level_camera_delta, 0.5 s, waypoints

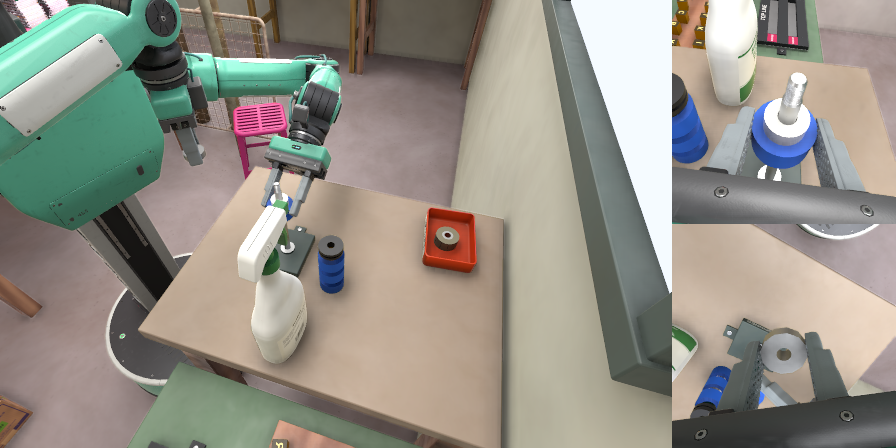R -239 364 479, 0 100 0, -34 0 94, 34. L -103 467 451, -33 50 -80, -92 1 38, 47. Base. Camera 614, 0 76 66, 100 0 0

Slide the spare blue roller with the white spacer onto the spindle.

R500500500500500500466 L500583500500500500490 B500500500
